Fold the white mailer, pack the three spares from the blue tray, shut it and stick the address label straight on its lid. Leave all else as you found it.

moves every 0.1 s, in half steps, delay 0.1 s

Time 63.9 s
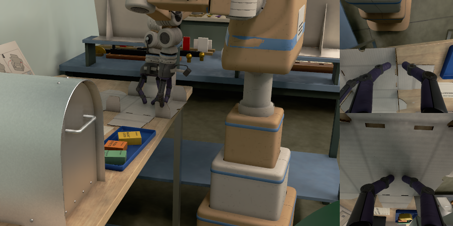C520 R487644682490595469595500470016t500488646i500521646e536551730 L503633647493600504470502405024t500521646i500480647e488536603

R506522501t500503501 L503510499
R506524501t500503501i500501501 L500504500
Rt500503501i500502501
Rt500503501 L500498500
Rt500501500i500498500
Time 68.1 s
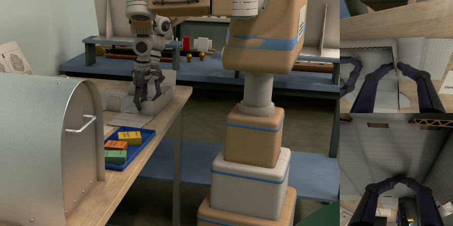C520 R486645683489594469595501470000t500501642i500512643e536552729 L481640654494599511469509405000t500509645i500492646e487541601

L500492500501500503500t500511500i500489500
L482486507503498512500t500508501
L461480513505498524500
L453478516505498528500i500498501
L451480517504500530500
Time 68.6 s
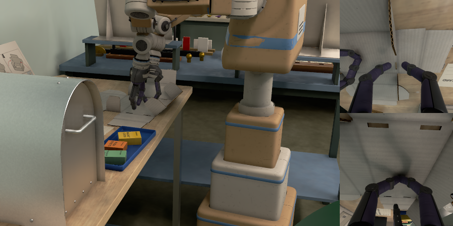C520 R486645683489594469595501470000t500501642i500512643e536552729 L476637655485598513469508405023t500520646i500481646e487539601

L445488519504500521500
L436494522503500512500
L430498524501500507500
L434500521
L459500513
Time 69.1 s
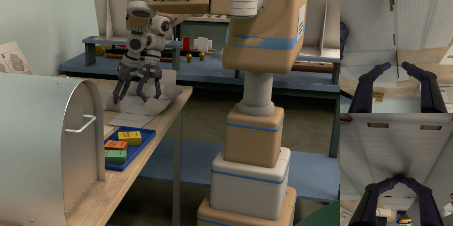C520 R486645683489594469595501470000t500501642i500512643e536552729 L459635661469594515468505405024t500520646i500480647e489540605

L488498503
hold
hold
hold
Lt500495500i500506500
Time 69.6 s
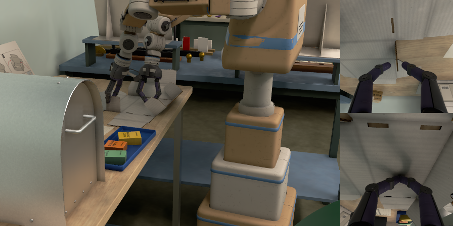C520 R486645683489594469595501470000t500501642i500512643e536552729 L454635663469594515468505405024t500520646i500480647e490541607

hold
Lt500495500i500506500
Lt500495500i500506500
Lt500495500i500506500
Lt500495500i500506500
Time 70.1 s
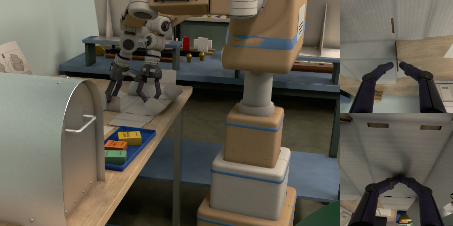C520 R486645683489594469595501470000t500501642i500512643e536552729 L454635663469594515468505405010t500513646i500487647e490541607

Lt500495500i500506499
Lt500495500i500506500
Lt500495500
Lt500497498i500507497
Lt500493496i500513493
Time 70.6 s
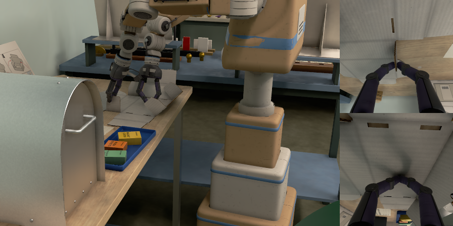C520 R486645683489594469595501470000t500501642i500512643e536552729 L454635663469594515468505405000t500508647i500492648e490541607

L507494499t500489493i500519489
L515488496501500498500i500517491
L523484493502500496500t500488494e495486491
L531482490500500496500e496480489
L539482487500500496500
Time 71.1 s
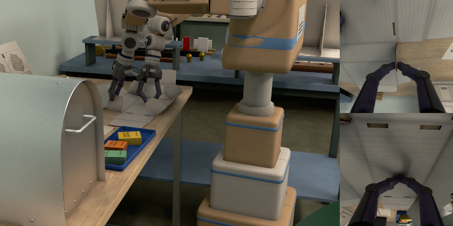C520 R486645682489594469595501470000t500501641i500512643e536552729 L457633662470594516468506405000t500508645i500494646e489539606

L546486485499500493500
L550494487500500491500
Rt500507497 L551504488500502491500
L552518486500502491500
L547528484500502491500
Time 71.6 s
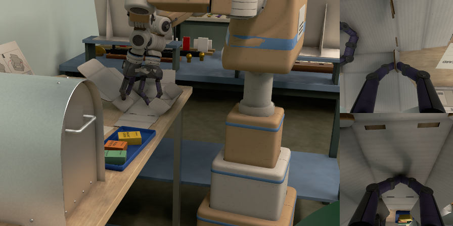C520 R487645682490594469596500470000t500503641i500513642e536552729 L468632658475596516468508406000t500507645i500494646e487537601

L540536485
L529540489498500495500t500491497i500518491
L516536494
L506528496
hold
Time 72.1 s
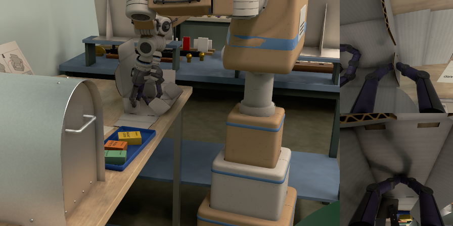C520 R487645682490594469596500470000t500503641i500513642e536553728 L477638656479596516468509406000t500506644i500492646e487541599

L495512498
hold
hold
L494508499t500494498i500515494
L494506499t500498499i500505498
L494504499t500501500i500499500
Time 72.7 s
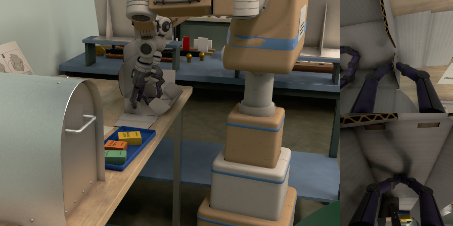C520 R487645682490594468596500470000t500503641i500513642e536553728 L477639656480597516468509406000t500506644i500492646e487542599

L495502498t500503500i500497500
L498500499t500505500i500496500
L503488499t500513501i500489500
L502452495501496498500e496462494
L500420489503488493500i500493500
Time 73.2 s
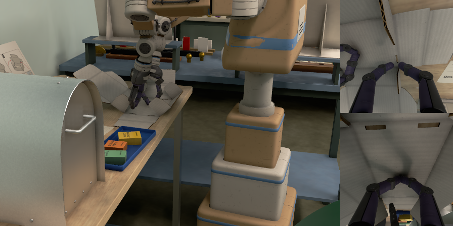C520 R487645682490594469596500470000t500503641i500514642e536552729 L476637655480597516469509406014t500515645i500484647e487541599

L502434481507462479500
L503466477514436464500
L503482473520422456500
L503484473520422456500
L506482472520422456500
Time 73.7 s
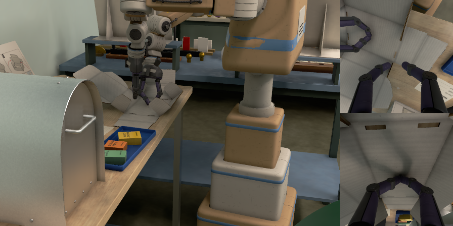C520 R487645682490594469596500470000t500503641i500514642e536553729 L477625650497597522522522405024t500521646i500480647e485536587

L507486475520424456500e501522428
L504500480520424454500
L503516488520426454500
L502530495521426453500
L503534499522432455500
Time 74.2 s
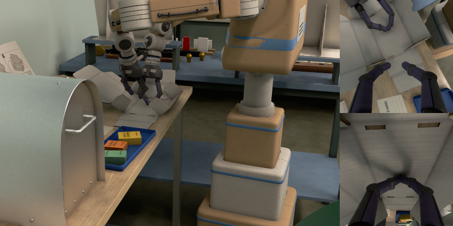C520 R487645682490594469596500470000t500503641i500514642e536553729 L478626645514589544585512449024t500521646i500480647e486545568

L502522501514458473500
hold
hold
L502498501502500501500
Rt500492505i500503504
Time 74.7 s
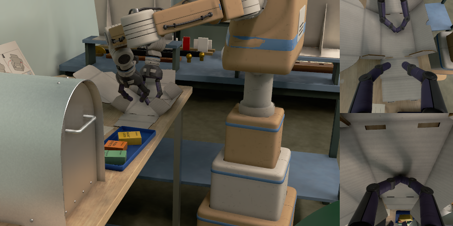C520 R487645682490594469596500470000t500503641i500514642e536553729 L478630645515582555596500474024t500521646i500480647e490553560

hold
hold
hold
Ri500502504 L503498503
hold
Rt500495503i500502502 L503498503
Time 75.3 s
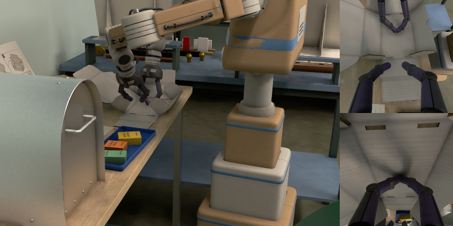C520 R487645682490594469596500470000t500502642i500513643e536552729 L478630645515582556597500474024t500521646i500480647e490554560

Rt500502500i500493499
Rt500507497i500485495
Rt500508496i500483494
Lt500504502i500496501
Lt500525504i500475503
Lt500553498i500445497
Lt500565486i500433487
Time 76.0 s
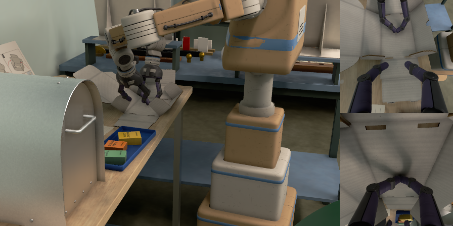C520 R487645682490594469596500470000t500502642i500514643e536553729 L478630646515582556597500474051t500535649i500467649e490554560

Lt500555477i500441478
Lt500532481i500464481
hold
Rt500507496i500484494
Rt500506496i500485494 Lt500507494
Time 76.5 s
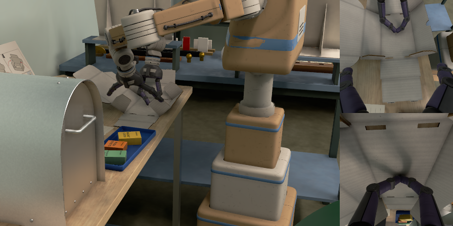C520 R487645682490594469596500470000t500502642i500514643e536553729 L478630646515582556597500474126t500598631i500399629e490554560

Ri500484494 Lt500502497
Ri500484495 L504506502
Rt500507497 L506540507500496500500
L507570510500492500500
L506574511e506538525
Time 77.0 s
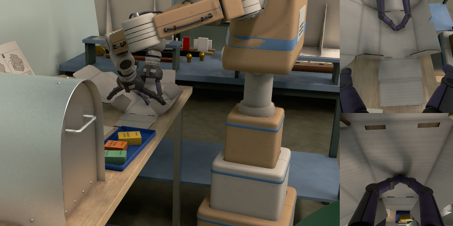C520 R487645682490594469596500470000t500502641i500513642e536553729 L479636646514582556597500476126t500601627i500398629e490556561

L505562513
L505540513
L508516517
R507516503 L509502528502498501500
L510498537504498500500
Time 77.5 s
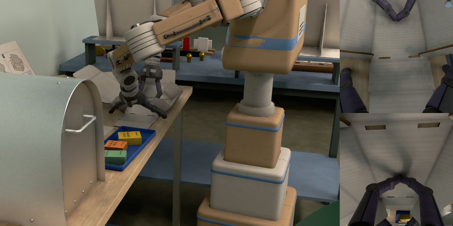C520 R487645682490594469596500470000t500502641i500513642e536552729 L480648650513582556597500477126t500601627i500398629e492564567

L510498542507500499500
L510498537507500499500
L507496523
hold
Li500501501
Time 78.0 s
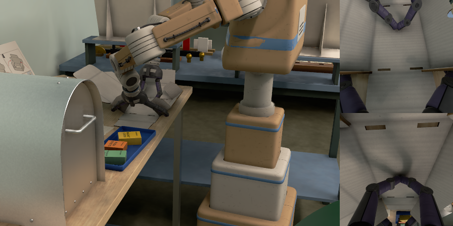C520 R487645683490595469595500470000t500502641i500513642e536552729 L481648657514579560597500477126t500601626i500397628e492566571

hold
Lt500493507i500510506
L505492513502500501500t500488511i500515510
L508490512504500500500t500488510
L508490512i500513509
L506492511503498499500t500483512i500513508
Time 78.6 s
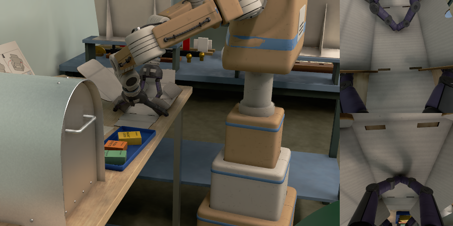C520 R487645683490595469595500470000t500502641i500513642e536552729 L482648657515578561597500477126t500598630i500403632e492566570

L506490511503498499500t500488509i500512508
L508490512504498500500t500498501
L505492513i500510507
L506492511503498499500
L509488509503498499500
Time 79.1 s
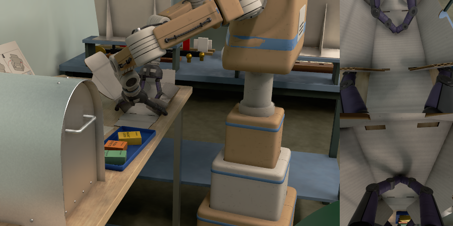C520 R487645683490595469595500470000t500502641i500513642e536552729 L482646657515576563597500477126t500595633i500408635e493567568

L509486509504500500500i500508505
L509486509505500498500i500502501
L509486509t500493504i500502501
L508486508503502497500t500487507i500512506
L506486507t500484508i500522510
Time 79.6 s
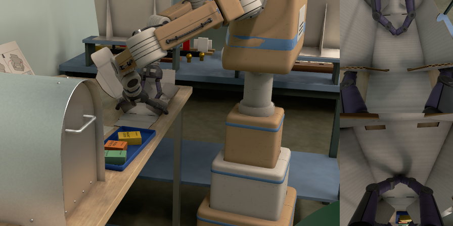C520 R487645683490595469595500470000t500502641i500513642e536552729 L483645657514574566598501478126t500594633i500408636e493567566

L506486507503500499500i500522510
L506488507504500500500t500486508i500525509
L506490505t500488507
L508490506503500497500t500488506i500519506
L506492507t500477510i500528510
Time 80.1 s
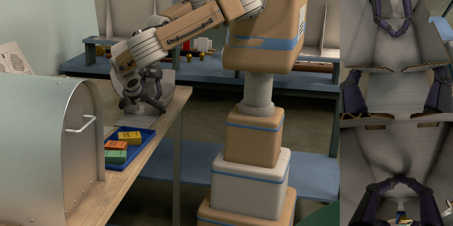C520 R487645683490595469595500470000t500502641i500513642e536552729 L483643656515571568597501478126t500582640i500422642e494567564

Lt500477510i500528510
L505494509500500500500t500478509i500528509
L505498509t500481506i500527507
Li500528507
Li500529507
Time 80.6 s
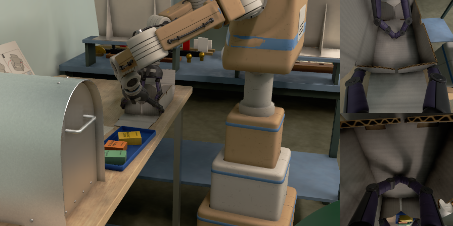C520 R487645683490595469595500470000t500502641i500513642e536552729 L483642656516571569597500477126t500574646i500427646e494567563

R509506500500496500500t500507497
R517466512506484501500t500499500i500490498
R524422526514470504500t500487503i500500502
R522394543517454516500t500481504i500506503
R523392552516440527500t500483503i500508503
